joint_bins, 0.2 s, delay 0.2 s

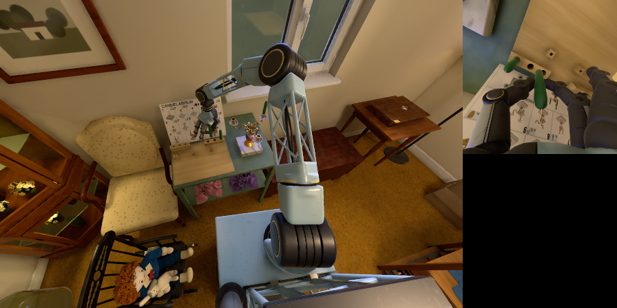R joints 8 58 41 86 -42 52 -78, 786 237 945, -1 2 -100, -55 83 2, 13, tips 0 -20 175, 30 96 175, 0 17 177, -30 98 175. Torso joints 598. Base. Head -7 54. Camera 12 194 1740, 58 -7 -81, -13 -99 0

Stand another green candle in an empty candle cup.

146 112 134 147 133 125 121 0 128 128 128 128 128 128 128 128 128 128 128 128 128 128 128 128 128 128
